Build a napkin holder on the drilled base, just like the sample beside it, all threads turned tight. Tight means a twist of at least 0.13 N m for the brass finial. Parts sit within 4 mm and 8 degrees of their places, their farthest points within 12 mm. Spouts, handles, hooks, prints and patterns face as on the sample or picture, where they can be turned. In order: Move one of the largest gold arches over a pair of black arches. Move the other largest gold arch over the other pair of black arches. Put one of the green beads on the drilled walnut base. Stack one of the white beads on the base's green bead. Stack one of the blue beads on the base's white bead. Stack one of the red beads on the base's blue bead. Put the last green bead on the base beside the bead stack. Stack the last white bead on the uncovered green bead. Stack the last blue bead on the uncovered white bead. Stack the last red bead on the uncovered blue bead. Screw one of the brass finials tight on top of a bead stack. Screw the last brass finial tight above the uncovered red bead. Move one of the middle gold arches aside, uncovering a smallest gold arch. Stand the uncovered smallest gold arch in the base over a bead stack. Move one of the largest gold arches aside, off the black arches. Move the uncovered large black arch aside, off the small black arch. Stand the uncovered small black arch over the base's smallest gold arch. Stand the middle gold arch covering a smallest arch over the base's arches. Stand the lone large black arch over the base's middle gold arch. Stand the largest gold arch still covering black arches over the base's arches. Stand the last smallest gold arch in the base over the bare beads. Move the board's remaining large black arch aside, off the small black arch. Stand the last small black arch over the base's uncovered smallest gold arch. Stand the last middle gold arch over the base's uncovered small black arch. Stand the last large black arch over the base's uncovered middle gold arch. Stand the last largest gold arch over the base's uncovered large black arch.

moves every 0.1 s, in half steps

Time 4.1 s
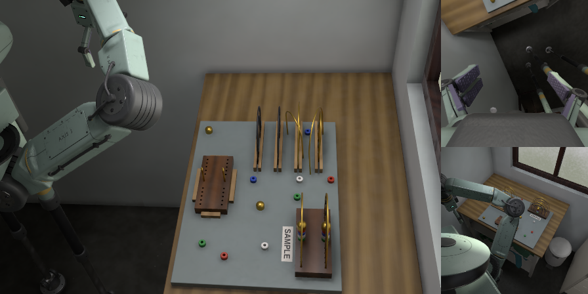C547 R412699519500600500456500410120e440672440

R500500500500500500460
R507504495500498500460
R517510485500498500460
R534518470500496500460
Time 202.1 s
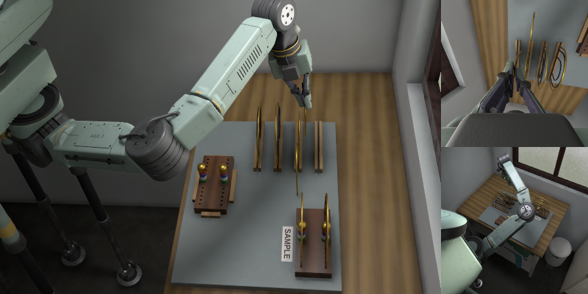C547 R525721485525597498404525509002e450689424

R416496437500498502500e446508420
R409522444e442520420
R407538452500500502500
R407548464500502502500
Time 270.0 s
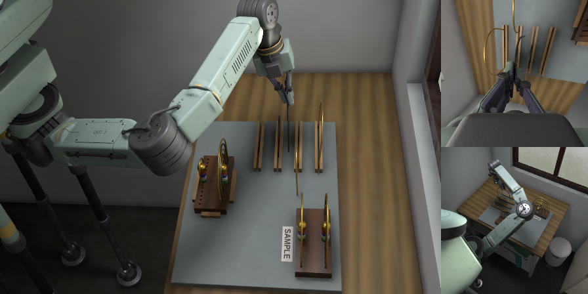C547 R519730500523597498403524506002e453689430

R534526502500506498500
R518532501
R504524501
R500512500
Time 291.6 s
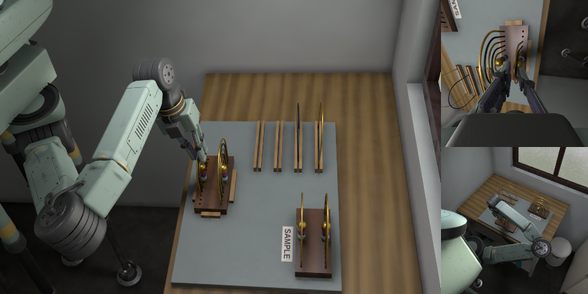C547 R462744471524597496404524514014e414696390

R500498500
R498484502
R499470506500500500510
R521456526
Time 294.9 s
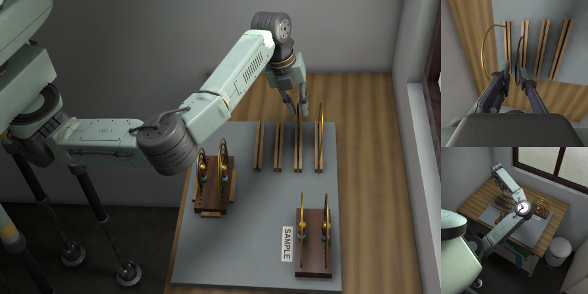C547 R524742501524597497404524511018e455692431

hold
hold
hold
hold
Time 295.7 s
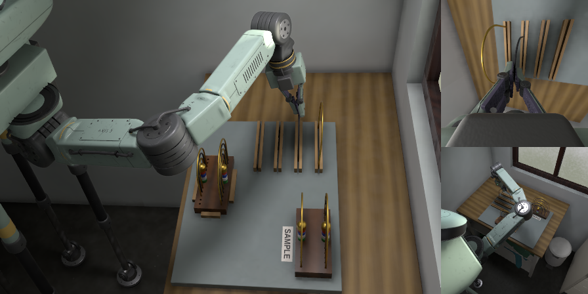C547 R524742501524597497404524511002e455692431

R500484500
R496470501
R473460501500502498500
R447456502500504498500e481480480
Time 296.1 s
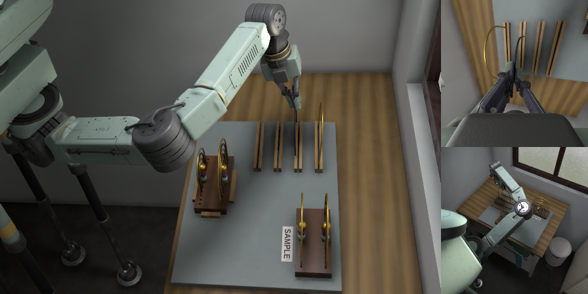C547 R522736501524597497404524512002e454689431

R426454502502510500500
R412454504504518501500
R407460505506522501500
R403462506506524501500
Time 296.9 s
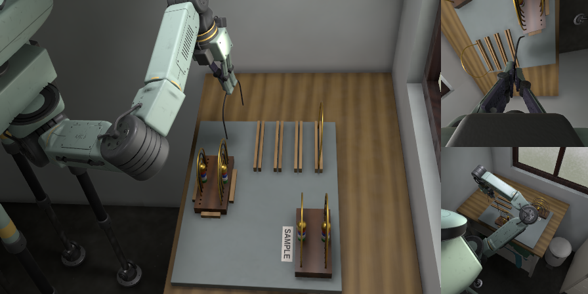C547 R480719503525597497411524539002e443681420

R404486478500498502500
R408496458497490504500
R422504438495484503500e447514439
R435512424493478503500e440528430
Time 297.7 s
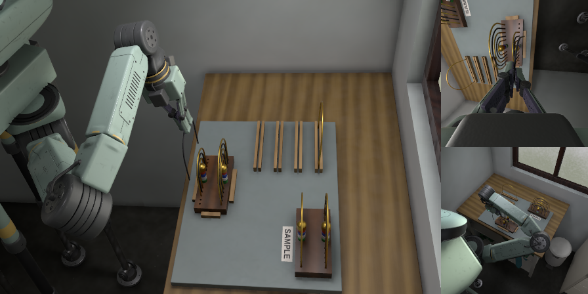C547 R456724477525597498404525516002e418689395

R531546463496492501500e476526477
R540544481498494500500
R526532493
R509522498
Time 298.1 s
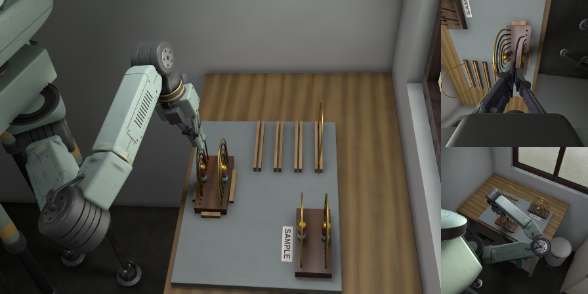C547 R463734472524597497404524511002e416694392

hold
R500502500
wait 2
R496500499500504500500
R494502499500506500500
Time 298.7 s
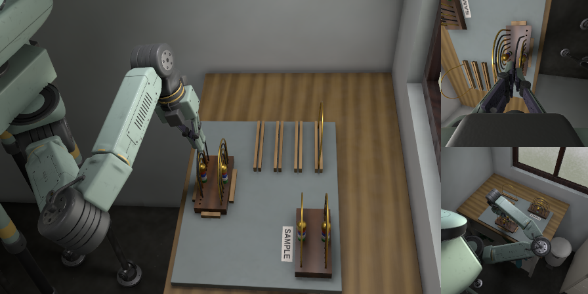C547 R463735472524597497404524511002e415694392

R494502499
R494504497
R496506497
R500506500
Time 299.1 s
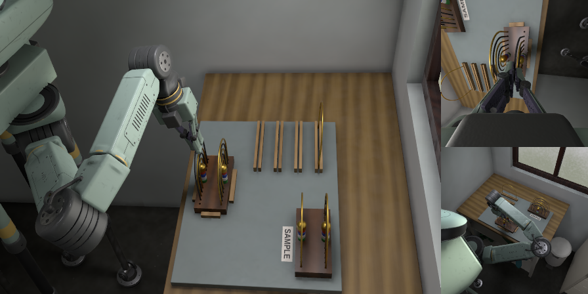C547 R462736471524597496404524514002e414695391

R500508500
R500508500
hold
R500504500
hold
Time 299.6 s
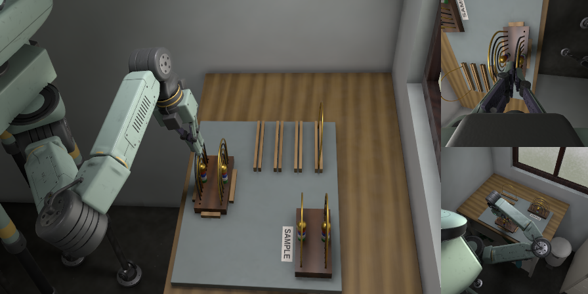C547 R462737471524597496404525514002e414695391

hold
R500510500
R500516500
R500522500
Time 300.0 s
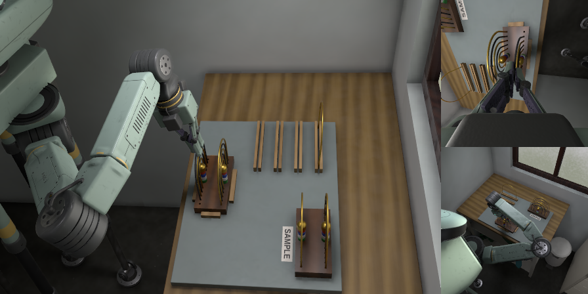C547 R462738471524597496404525514002e414696391

R500524500
R500524500
R500524500
R500520500
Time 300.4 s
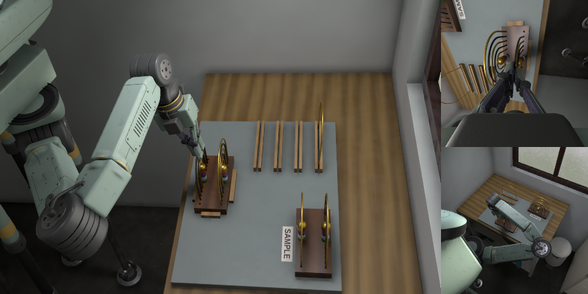C547 R462740471525597496404525514002e414697390

hold
hold
R500510500
R500502500500500502510
R502502500500500502508
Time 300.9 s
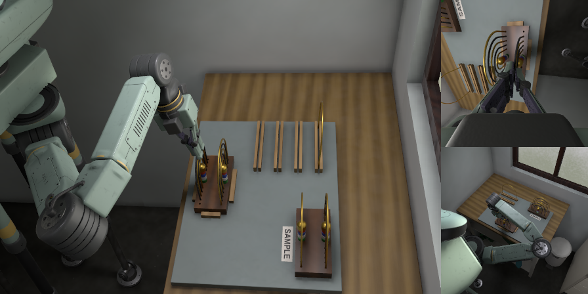C547 R462740471525597496404525514002e414697391

hold
R500498500
R498496500
R496486499
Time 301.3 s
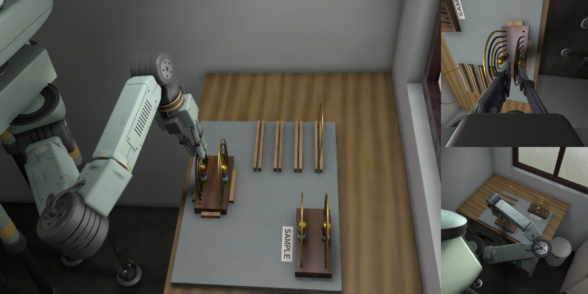C547 R462740471524597496404524514014e415697391

R497474504500500500510
R513468517
R534468533
R556466545
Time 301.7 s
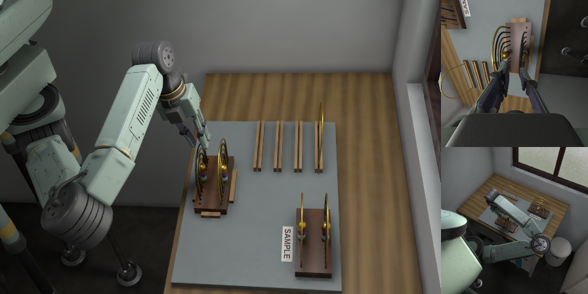C547 R463735474524597496404524514021e419692394

R572464548
R586466541
R596474531
R602484520500498498500
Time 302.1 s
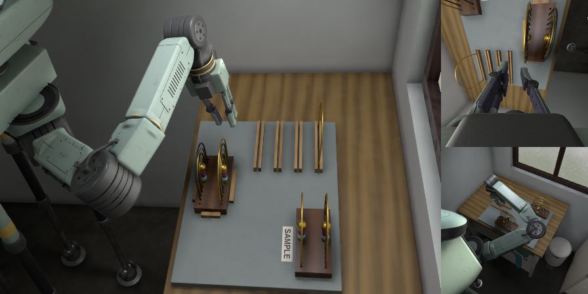C547 R483727484523597496404524514024e432686406

R604492512
R606498510500498498500
R604502512e549514544
R606506518500498498500
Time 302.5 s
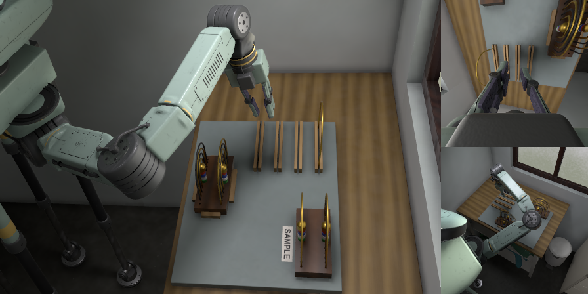C547 R505726487523597496404523512024e442687415

R603510524
R600514531
R595518534
R581518532
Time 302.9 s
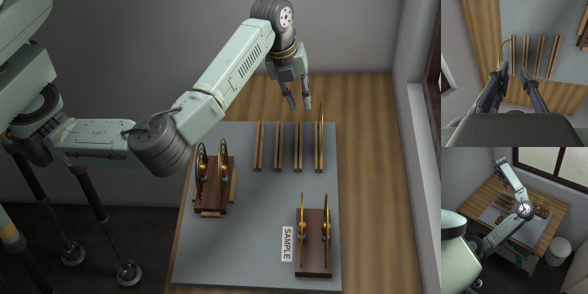C547 R527728493523597497403523512024e453689430

R565516525
R540518514
R518520503
R504512499
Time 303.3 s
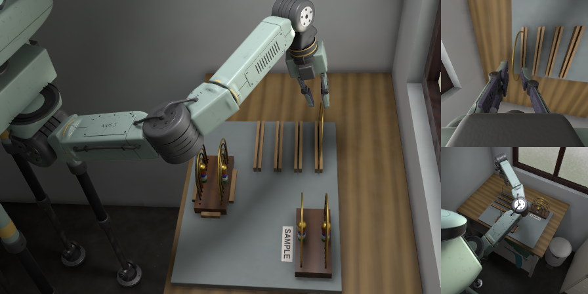C547 R536732497523597497404523512024e458692438

hold
hold
R504514501
R506524501
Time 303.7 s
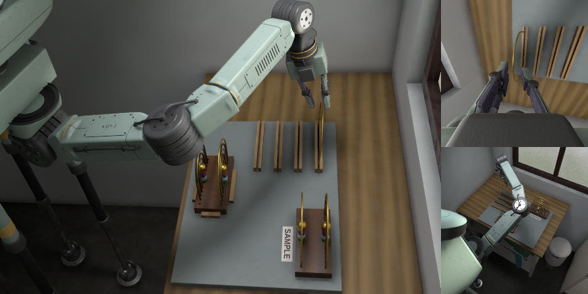C547 R536733497524597497404524512024e458692437

R504528501
R502524500
R500514500
hold
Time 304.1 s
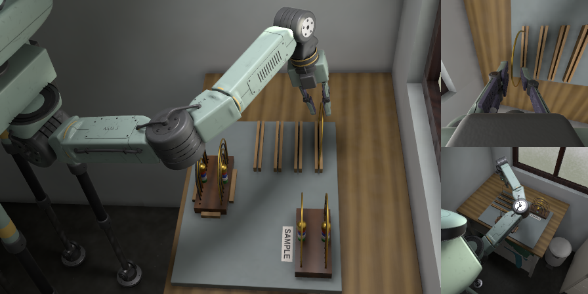C547 R537738497524597497404524512024e458695437

hold
R500500500502498500476
hold
R500500500500500500500
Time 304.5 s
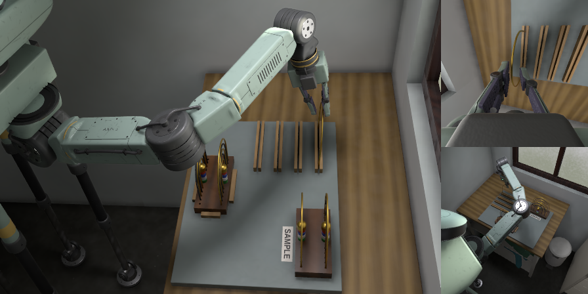C547 R537739497524597498404524511017e458695436

hold
hold
hold
hold
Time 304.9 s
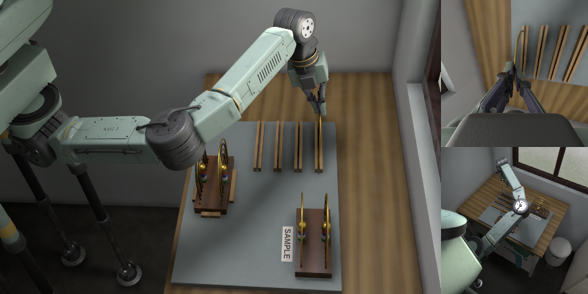C547 R537739497524597497404524511003e458695436

hold
hold
hold
R500498500
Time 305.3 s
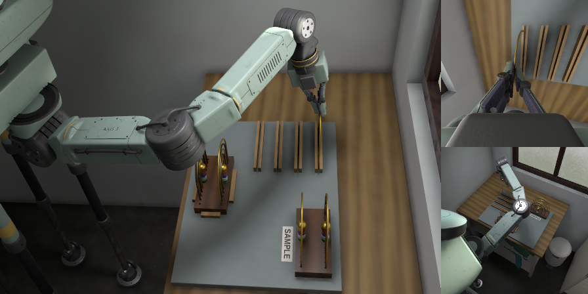C547 R537739497524597497404524511002e458695436

R500484500
R496466499
R472452487
R446446473
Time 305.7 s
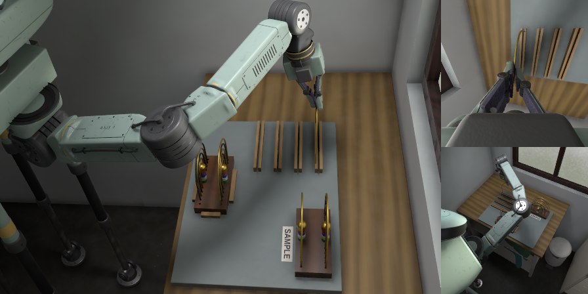C547 R533731495524597497404525511002e457692435

R428444462500502500500
R418442458
R415446457
R411448456502502502500e448480441
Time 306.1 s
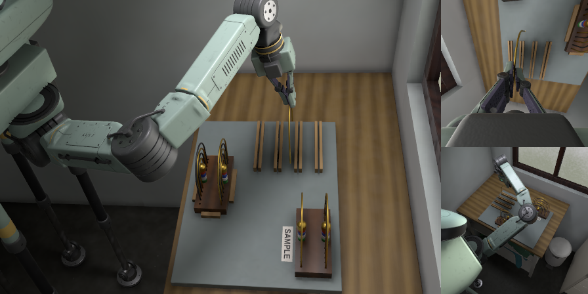C547 R515718486525597497404525512002e446685422

R411448456
R409450454500502502500
R409454456
R406458458
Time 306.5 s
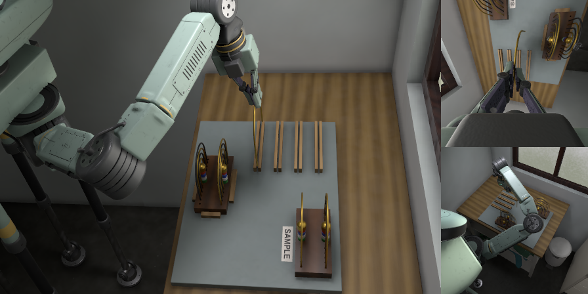C547 R498709478525597497404526514002e433681410

R404472459
R401488465499498504500
R405518474
R413546487500498502500
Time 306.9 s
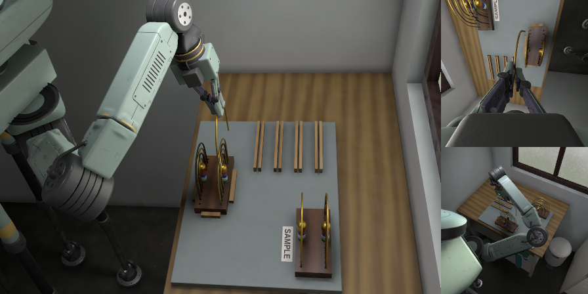C547 R475708470525597497404525513002e420681400

R431572501
R446588508e487544473
R462586509
R474572507500498502500
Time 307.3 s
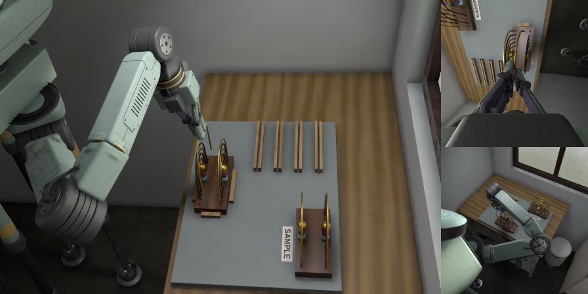C547 R464726472525597497404525512002e415689393

R487548506
R495530503
R500514500
hold
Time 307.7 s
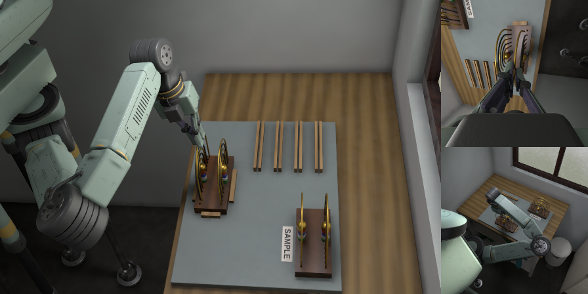C547 R463732472524597497404524511002e415692392

hold
hold
R496500499500502500500
R494502501500506500500
R494504499
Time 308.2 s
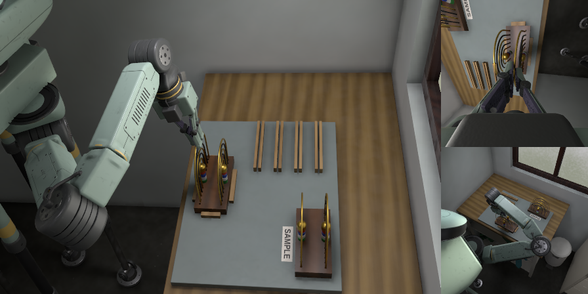C547 R462732472524597496404524514002e415692392

R494504497
R496504497
R500506500
R500508500
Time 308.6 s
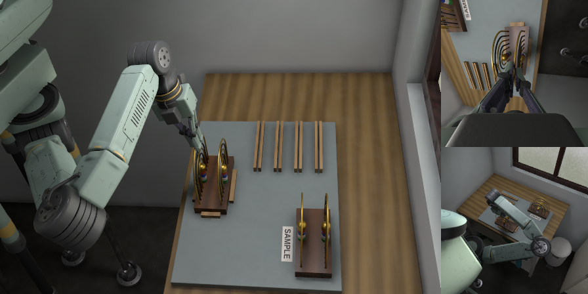C547 R462733472524597497404524514002e414693392

R500508500
hold
hold
hold
R500508500
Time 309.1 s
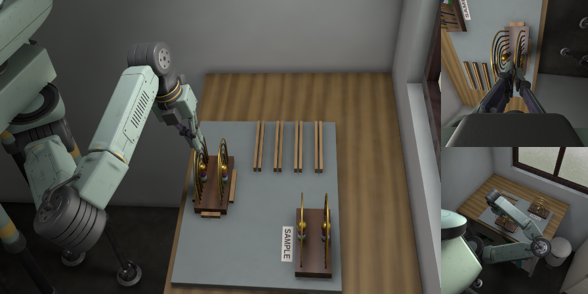C547 R462734472524597497404524514002e414693392

R500512500
hold
R500508500
hold
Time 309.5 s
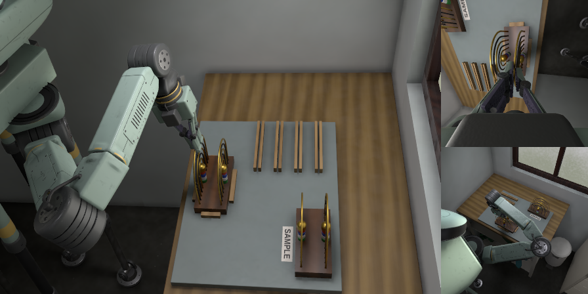C547 R461735472524597496404524514002e414693391

hold
R500510500
R500516500
R502522500
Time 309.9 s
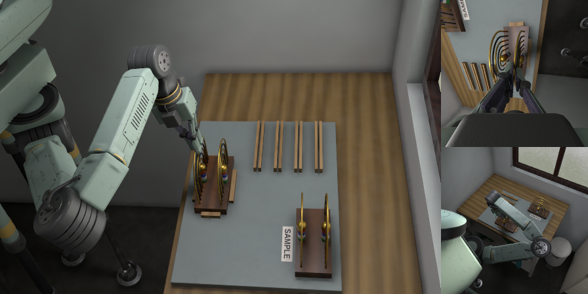C547 R461735472525597496404525514002e414694391

R502524500
R500524502
R500524502
R500520500
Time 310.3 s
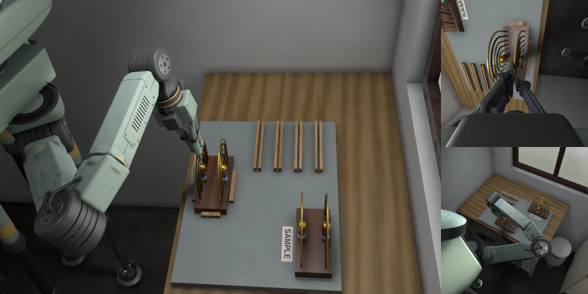C547 R462738472525597496404525514002e414695391

hold
hold
R500510500
R500504500502500502510
R502502500500500502508
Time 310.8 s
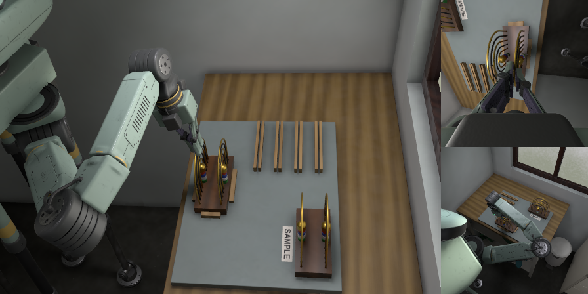C547 R461738472524597497404525514005e414695391

hold
hold
R498496500
R496484501
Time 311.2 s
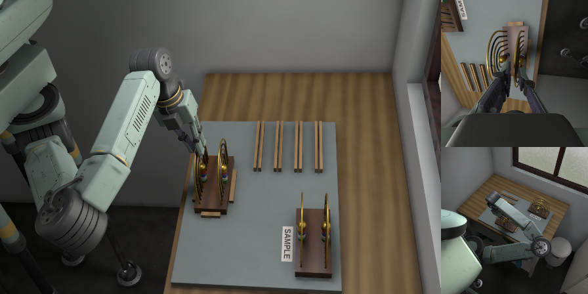C547 R461737472524597496404524514014e414694391

R496470501500500500540
R502454500500500500540
R513442498500500500540
R525440499500500500540
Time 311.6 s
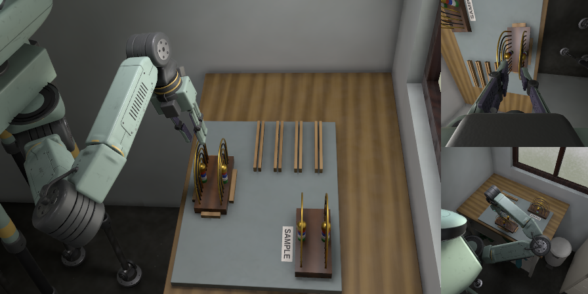C547 R463726472524597496404524514028e414690393

R533444496500500500540
R540446495500500500540
R540448495500500500539
R531454496
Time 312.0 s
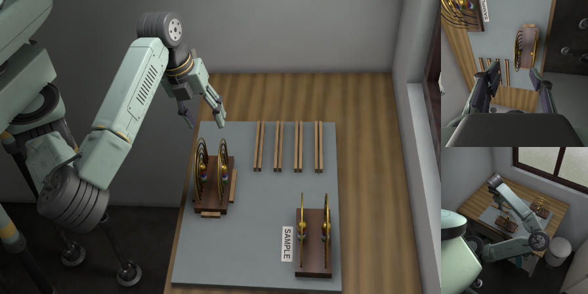C547 R471715471524597497404524514063e417685396

R523468496
R513484498
hold
R500500500
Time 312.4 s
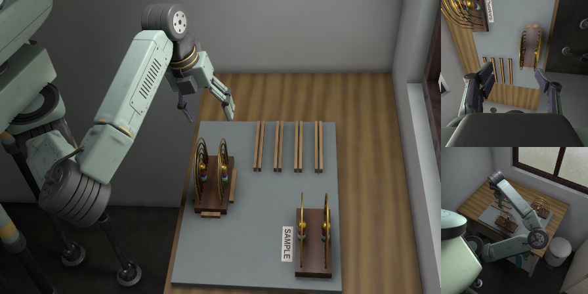C547 R473712470524597496404524514080e418683398

hold
hold
hold
hold
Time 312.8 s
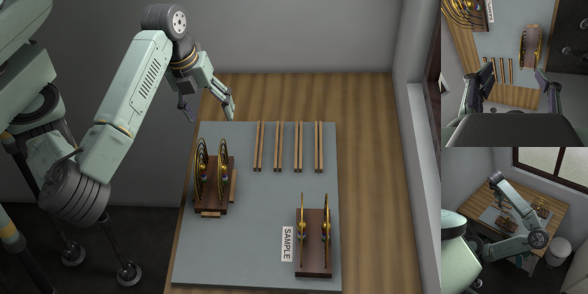C547 R473711470524597496404524514080e418683398

hold
hold
hold
hold
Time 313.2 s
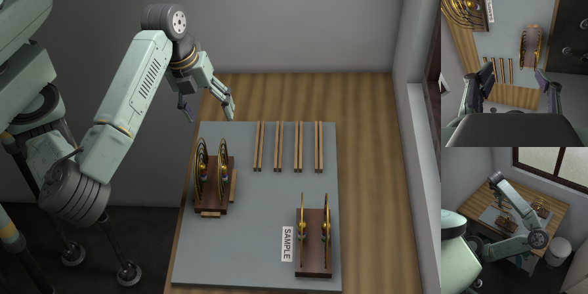C547 R473711470524597496404524514080e418683398

done
